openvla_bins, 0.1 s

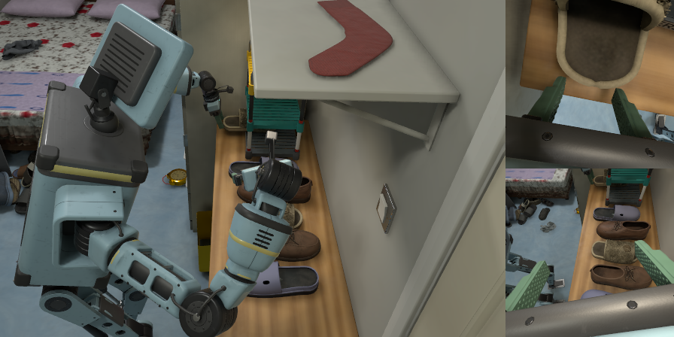R 14 7 1091, -19 -7 98, 96 -24 17, 110. L -141 -209 1960, 25 74 62, 4 64 -77, 60. Base. Camera 1152, 5 -76 -64

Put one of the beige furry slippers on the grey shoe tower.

128 128 128 128 128 128 255 138 129 128 127 131 124 140 128 128 128
